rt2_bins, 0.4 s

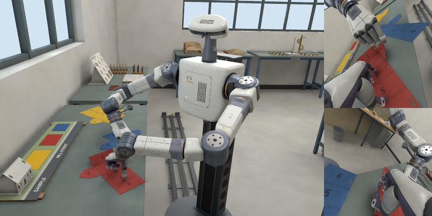R 431 -165 59, 0 4 -100, 8 100 4, 5, tips 18 32 106, 18 61 108, 6 43 74, -10 40 66, -21 39 60. L 533 -74 15, 1 0 -100, 11 99 0, 45, tips 11 -6 123, 15 -89 124, 6 -43 75, -10 -40 66, -21 -39 60. Base. Camera 1036 708 673, -65 -67 -36, -73 69 2

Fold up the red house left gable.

0 164 125 135 128 128 128 244 127 128 127 128 128 128 128 128 128 128 128 128 128 128 128 128 128 128 128 128 128 134 128 129 128 128 128 128 128 128 128 128 128 128 128 128 128 128 128 128
